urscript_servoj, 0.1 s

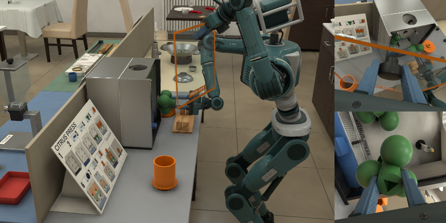R joints 104 -20 -140 104 -156 105 58, 480 55 910, 100 1 0, 0 0 100, 37. L joints 150 75 -82 91 -65 105 3, 343 388 1325, 65 -36 -67, -48 -88 -1, 35. Torso joints 329. Base. Camera 257 1854 1685, 13 -90 -41, -99 -14 -1
servoj([1.8072, -0.3556, -2.4383, 1.8139, -2.7169, 1.8246, 1.0183]) # right
rq_move(169) # right
servoj([2.6228, 1.3140, -1.4383, 1.5915, -1.1262, 1.8374, 0.0606]) # left
rq_move(174) # left
set_torso([0.329])
set_base([0.000, 0.000, 0.0000])

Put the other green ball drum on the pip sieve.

servoj([1.8061, -0.3547, -2.4434, 1.7967, -2.7198, 1.8147, 1.0137]) # right
rq_move(255) # right
servoj([2.6249, 1.3141, -1.4362, 1.5916, -1.1258, 1.8367, 0.0617]) # left
rq_move(255) # left
